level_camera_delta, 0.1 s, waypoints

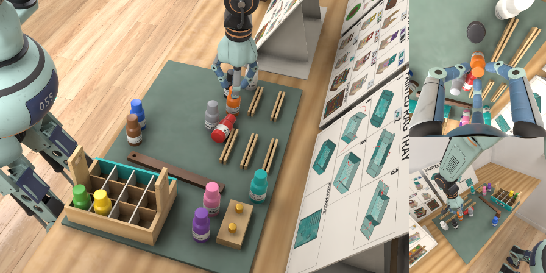R 86 725 880, 1 100 0, 87 0 -50, 33, tips 0 -24 146, 22 13 146, -21 12 147. Base. Camera 821, 1 72 70, 100 -2 0

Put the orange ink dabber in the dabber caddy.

R500506500500500500493t500504500i497498500m505498500 B500500500
